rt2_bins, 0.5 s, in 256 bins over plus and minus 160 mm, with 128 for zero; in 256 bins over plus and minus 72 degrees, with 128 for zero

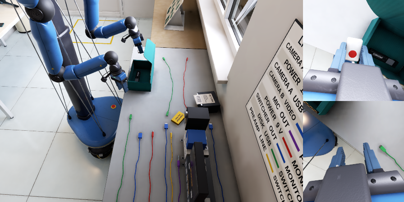R 362 -106 848, 21 0 -98, 92 -34 20, 43. L 339 259 889, 22 17 -96, 49 -87 -4, 33. Base. Camera 805 -862 1720, -21 62 -75, 94 33 1

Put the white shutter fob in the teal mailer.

0 128 128 128 128 128 128 138 169 62 88 124 127 102 192 128 128 128
